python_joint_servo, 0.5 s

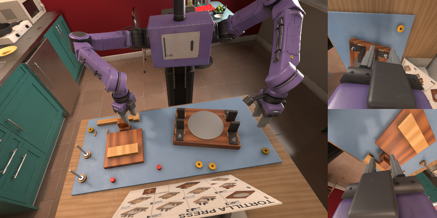R joints 119 55 63 105 73 100 132, 500 -257 139, 2 -1 -100, 89 -46 2, 43. L joints 142 26 19 87 -15 -76 128, 558 291 160, 0 1 -100, 100 -1 0, 44. Torso joints 764. Base. Camera 950 -41 709, -65 -8 -76, -1 100 -9
right.servo_j([2.074, 0.962, 1.096, 1.826, 1.275, 1.742, 2.298])
right.gripper.move(0.043)
left.servo_j([2.475, 0.454, 0.327, 1.512, -0.258, -1.329, 2.230])
left.gripper.move(0.044)
torso.move(0.764)
base.move(0.000, 0.000, 0.000)

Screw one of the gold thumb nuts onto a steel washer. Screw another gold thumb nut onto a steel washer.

right.servo_j([1.989, 0.626, 1.114, 1.703, 1.213, 1.526, 1.800])
right.gripper.move(0.044)
left.servo_j([2.091, 0.484, 0.466, 1.119, -0.335, -1.354, 1.644])
